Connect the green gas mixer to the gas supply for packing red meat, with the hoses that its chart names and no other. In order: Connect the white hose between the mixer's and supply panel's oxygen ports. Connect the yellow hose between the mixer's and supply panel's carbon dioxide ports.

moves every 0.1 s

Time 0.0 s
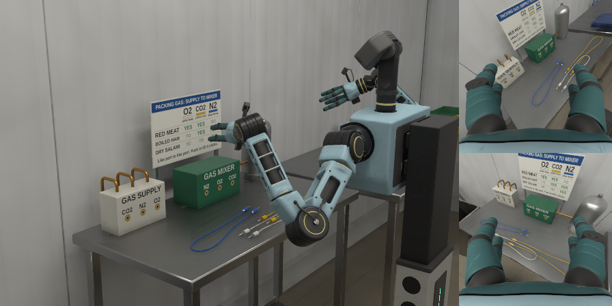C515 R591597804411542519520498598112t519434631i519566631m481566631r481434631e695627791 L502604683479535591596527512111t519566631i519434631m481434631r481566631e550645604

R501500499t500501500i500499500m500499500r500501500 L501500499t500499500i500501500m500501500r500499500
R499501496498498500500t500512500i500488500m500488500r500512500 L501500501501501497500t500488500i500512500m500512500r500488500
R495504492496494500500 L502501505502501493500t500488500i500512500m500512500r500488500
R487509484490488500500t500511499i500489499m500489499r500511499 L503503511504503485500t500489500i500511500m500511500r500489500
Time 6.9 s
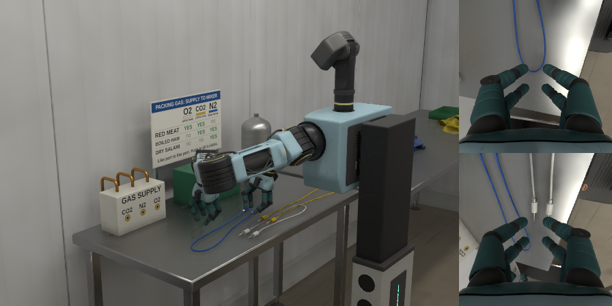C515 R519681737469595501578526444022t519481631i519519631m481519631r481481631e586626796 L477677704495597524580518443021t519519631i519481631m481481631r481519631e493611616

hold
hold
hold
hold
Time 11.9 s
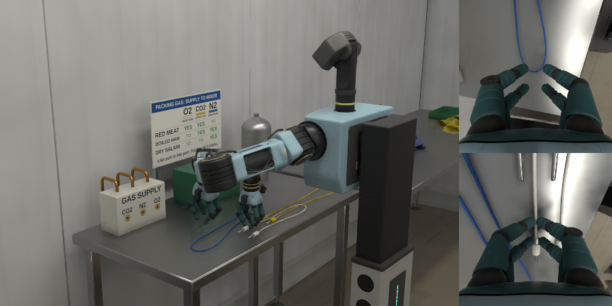C515 R517700750500600500580500441000t519493631i519509631m481512630r481490630e582631789 L478676705495597524580519443021t519519631i519481631m481481631r481519631e492612616

R485458530501503505500t500514494i500481491m500485493r500516492 L522503510
R480458540502505507500 L532504516
R474464550503507511500 L542505522499500500500
R471472558503510515500 L550506526
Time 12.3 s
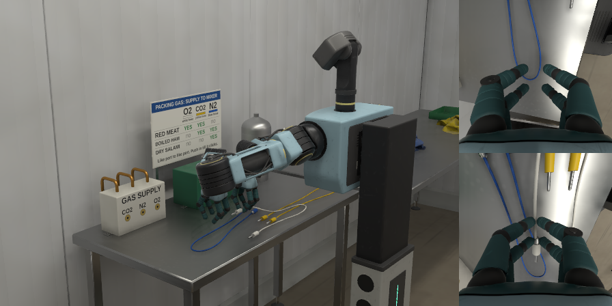C515 R512688759494600502578505438001t519493631i519510631m481513630r481490630e583624794 L484677708495597524580519443021t519519631i519481631m481481631r481519631e490616620

R471480558503511517500e512488514 L554507528
R473487555503511517500t500516492i500476488m500480491r500520490 L555507529
R479492543503509514500t500519490i500473485m500476488r500523487 L555507529499500500500
R486495530502506510500t500521488i500470481m500473485r500526484 L555507528
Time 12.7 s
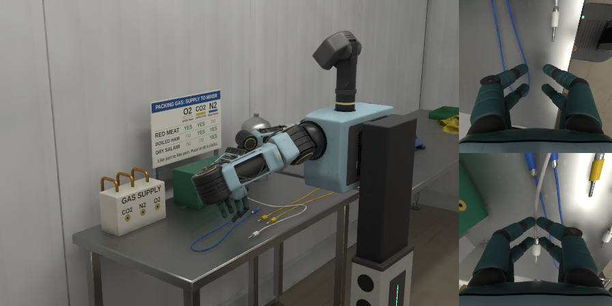C515 R501682779476597506567521429000t519493631i519509631m481513630r481490630e587621798 L503680718495597523580518443021t519519631i519481631m481481631r481519631e487626632

R493497517502504506500t500523486i500467478m500470482r500529481 L550506525
R497499508t500522487i500468480m500472484r500528483 L543505522
Rt500516491i500476487m500480490r500520489 L532503516
Rt500514493i500480490m500484493r500515492 L523502510e501510522
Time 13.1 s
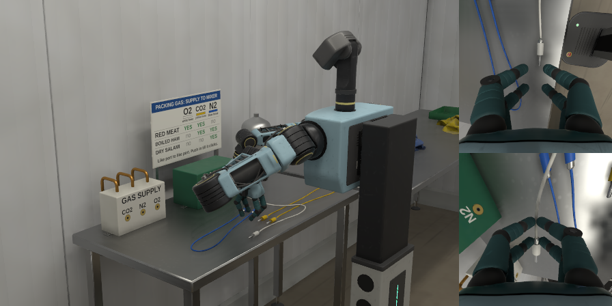C515 R498681783472596509563525427000t519493631i519509631m481513630r481490630e588621799 L517682726495597522580518443021t519519631i519481631m481481631r481519631e487636645

L513501505
hold
hold
L501500500
hold
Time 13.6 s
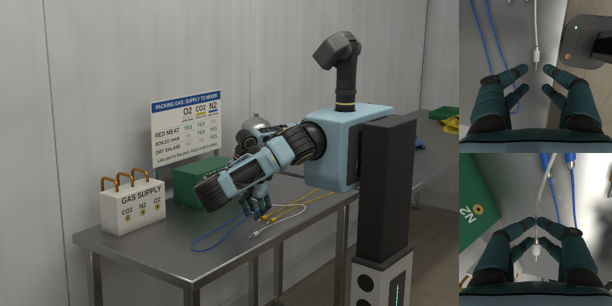C515 R498681783472595509563526427001t519492631i519509631m481513630r481490630e588621799 L520682728495597522580518443021t519519631i519481631m481481631r481519631e487637648

hold
L503503503498500500500
L504507507497500499500
L508514515494500499500
R501499500 L510521521491500498500
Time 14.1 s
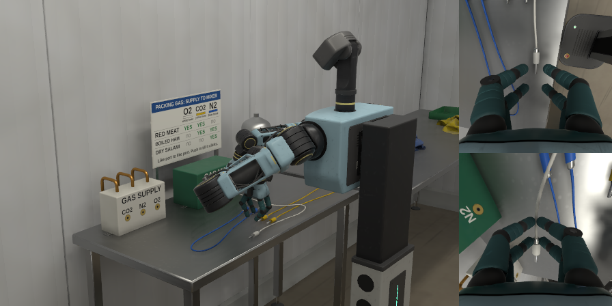C515 R498681783472595509563526427001t519492631i519509631m481513630r481490630e588621799 L521684729496598519580515442021t519519631i519481631m481481631r481519631e488638652

L513527528489500497500
L514531531487500497500
L514532528488500497500
L512530523491500498500
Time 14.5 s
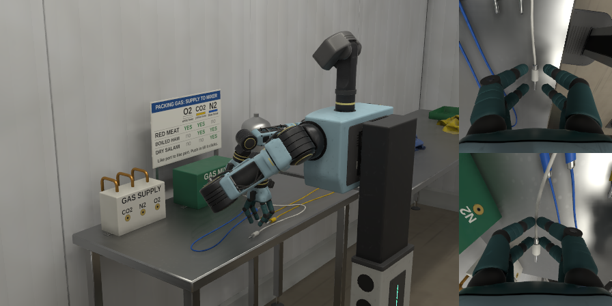C515 R498681783472595509563526427001t519492631i519509631m481513630r481490630e588621799 L525694739499600506581504441021t519519631i519481631m481481631r481519631e492644667

L509527515494500499500
L505524509
L503521504499500500500
L501517501
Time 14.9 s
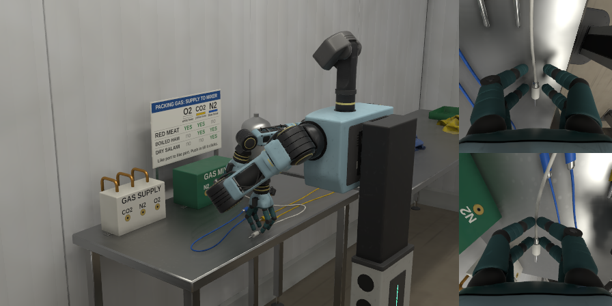C515 R498681783472595509563526427001t519492631i519509631m481513630r481490630e588621799 L527701742500600500581500441021t519519631i519481631m481481631r481519631e496647673

L501513500
L500509499
hold
hold
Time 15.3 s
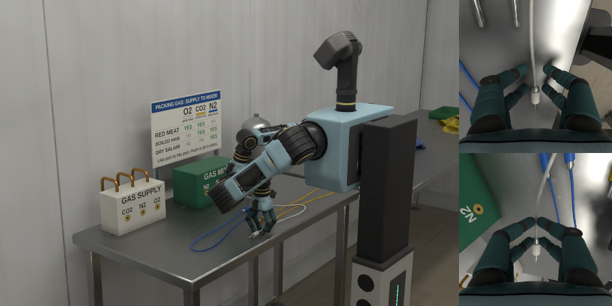C515 R499681783471595509563526427001t519492631i519509631m481513630r481490630e588621799 L527704743500600500581500441021t519519631i519481631m481481631r481518630e496647673

Lr500501501
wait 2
Lt500496501i500504501m500504501r500497501
hold
Lr500496500
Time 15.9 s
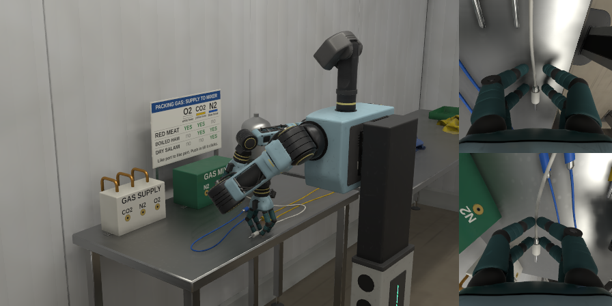C515 R499681783471595509563526427001t519492631i519509631m481513630r481490630e588621799 L527704743500600500581500441019t518518631i519483631m481482631r481518631e496647673

Lt500494500i500506500m500505500r500495500
Lt500494500i500506500m500506500r500495500
Lt500494500i500506500r500495500
Lt500494500i500506500m500505500r500495500
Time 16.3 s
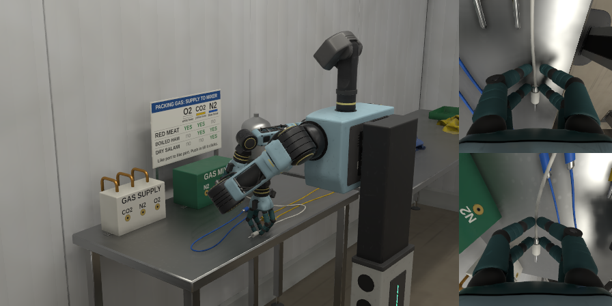C515 R499681783471595509563526427001t519492631i519509631m481513630r481490630e588621799 L527704743500600501581500441009t518513631i519488631m481486631r481513631e496647673

Lt500494500i500506500m500505500r500495500
Lt500494500i500506500m500501500r500500499
Lt500494500i500506500
Lt500493499i500507499r500500499
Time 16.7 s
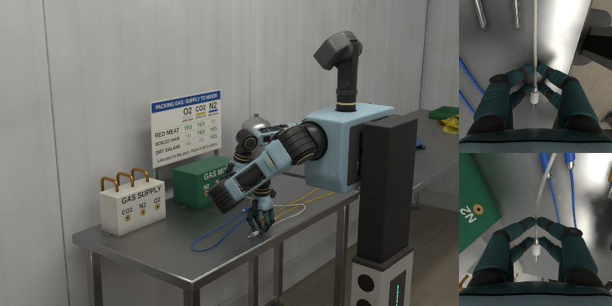C515 R499681783471595509563526427001t519492631i519509631m481513630r481490630e588621799 L527704743500600501581500441002t518509632i519490632m481486632r481513631e496647672

Lt500497499i500504499m500503499r500499500
Lt500487494i500519491m500517493r500484494
Lt500478487i500531480m500530483r500471484
Lt500472482i500539471m500537474r500463475
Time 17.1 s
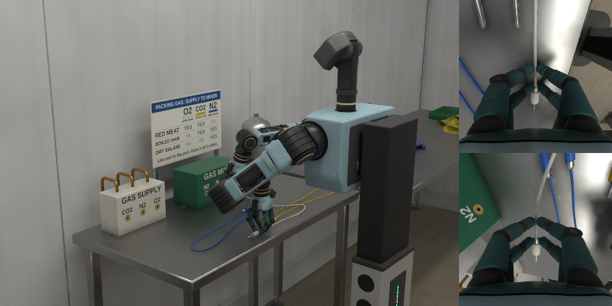C515 R499681783471595509563526427001t519492631i519509631m481513630r481490630e588621799 L527704743501600501581500441001t518508632i519491632m481489631r481512631e496647672

hold
L500507498m500536475r500465476
L500504498
R502500500499501500500 L499499498
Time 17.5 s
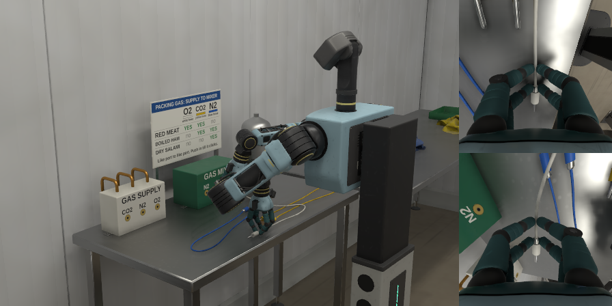C515 R499681783472595509563526427001t519492631i519509631m481513630r481490630e588621799 L527704743501600501581500441001t518508631i519491631m481489631r481511630e496647672

R506499500499505501500 L496490497499502501500
R512499499498511501500 L489478495499504501500
R520498499496518502500 L483465492500507502500e484481494
R528498499495525502500 L476459490501512503500
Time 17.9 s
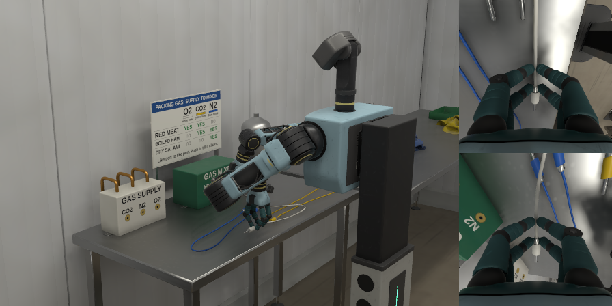C515 R502681783471595510553524419001t519492631i519509631m481513630r481490630e590622800 L523697741499600501578501437001t518508631i519491631m481490631r481511630e494645671

R534497500493531503500 L471458488501517503500
R538497500493535504500t500516492i500477488m500480491r500520490 L467462488501523505500
R540498500492537504500t500519490i500473485m500477488r500523487 L465470487501529506500
R541498500492538504500t500521488i500470481m500473485r500526484 L465479487501534508500
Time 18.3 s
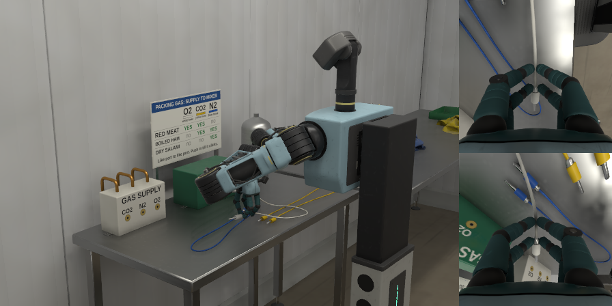C515 R514680784471595513517519403000t519493631i519509631m481513630r481490630e600624805 L512685738495600503558506419001t518508631i519491631m481490631r481511630e487637666

R541498500492538504500t500523486i500467478m500470482r500529481 L466486486501539509500
R542498500492538505500t500525484i500464475m500467479r500532478 L467490487501541509500
R542498500492538505500t500526483i500463473m500466477r500533477 L467492487500543510500
R540498500493537505500e531503506 L466494487499543511500
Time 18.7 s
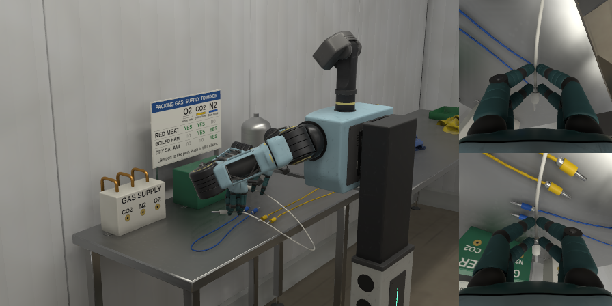C515 R527679784472595516475509404000t519493631i519509631m481512630r481491630e611626807 L501682733487599509516511402001t518508631i519491632m481490631r481511630e484630657

R538498500493536505500 L466494487498543512500
R533498500494531505500 L466494487498543513500
R527498500495525504500 L467493487497542513500
R520499500496518502500 L469494487497539513500
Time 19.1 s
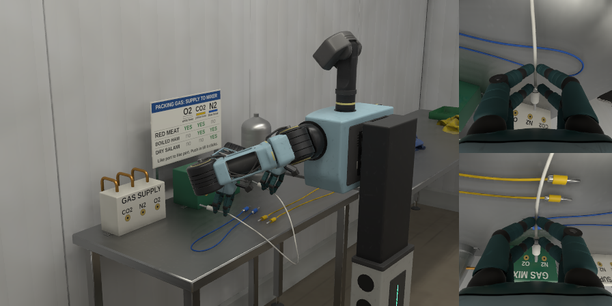C515 R537679784473594519444501417000t519493631i519509631m481512630r481491630e620627809 L490680730479597515468507406001t518508631i519491632m481490631r481511630e482625649

R512499500498511501500 L473495489497534511500
Rt500522488i500469481m500473485r500527484 L479496491497527509500
Rt500516492i500477488m500481491r500519491 L485497494498519507500
Rt500514494i500481491m500485493r500515493 L491498496499512504500
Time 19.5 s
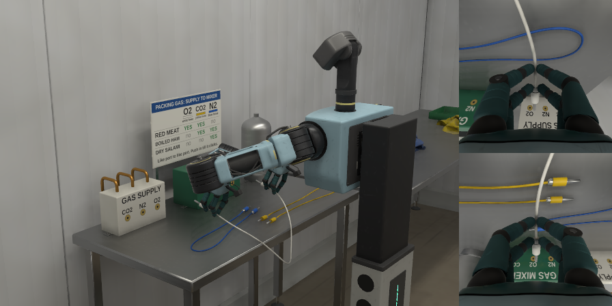C515 R539679785474594520439500421001t519493631i519509631m481512630r481490630e622627809 L483679727475595519441500419001t518508631i519491632m481490631r481511630e482621642

R501500499i500480490
Rt500514493
L501499499500501501500
hold
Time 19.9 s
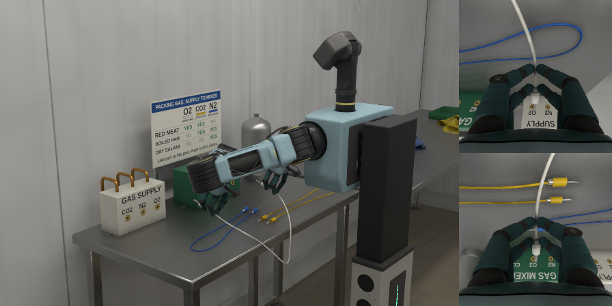C515 R539679785474594520439500421001t519493632i519509631m481513630r481490630e622627809 L482679727474595520438500421001t518508631i519491632m481490631r481511630e482620641

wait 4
L501500499
hold
hold
B503500500
B514501499
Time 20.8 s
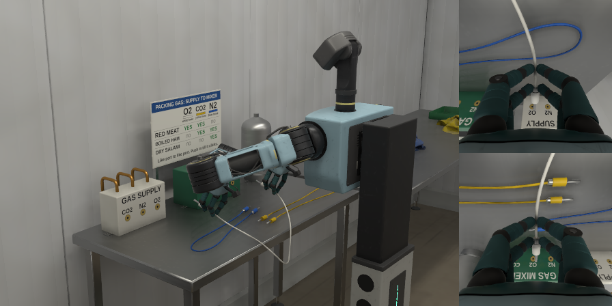C515 R539679785474594520439500421001t519493632i519509631m481513630r481490630e621627809 L482679727474595520438499421001t518508631i519491632m481490631r481511630e482620641

B527501497
B538502496
B541502496
B538502497
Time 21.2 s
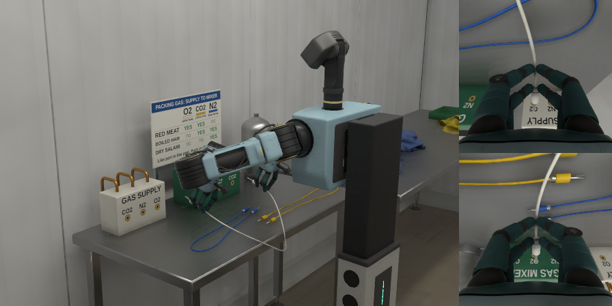C515 R529679794474595520438500422001t519493632i519509631m481513630r481490630e611627818 L471679737474595520438499422001t518508631i519491632m481490631r481511630e471621651

B529501498
B515500499
hold
hold
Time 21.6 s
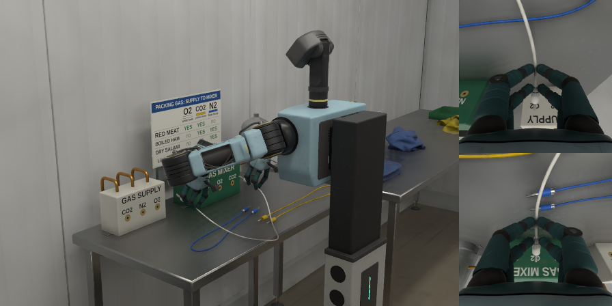C515 R523679800475595520438500422001t519493632i519509631m481513630r481490630e606627823 L465679743475595520437499422001t518508631i519491632m481490631r481511630e464620656

hold
hold
hold
hold
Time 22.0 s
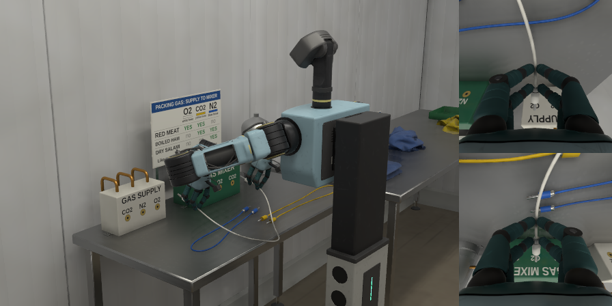C515 R524679800475595520438500422001t519493632i519509631m481513630r481490630e606627823 L465679742475595520437499422001t518508631i519491632m481490631r481511630e465620657

hold
hold
hold
hold
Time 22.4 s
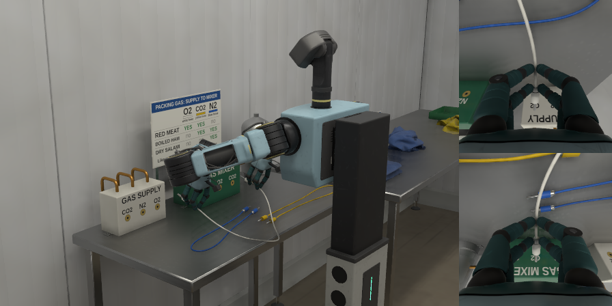C515 R524679799474594521438500422001t519493632i519509631m481513630r481490630e606627823 L466679742474595520437499422001t518508631i519491632m481490631r481511630e465620657

hold
hold
hold
hold
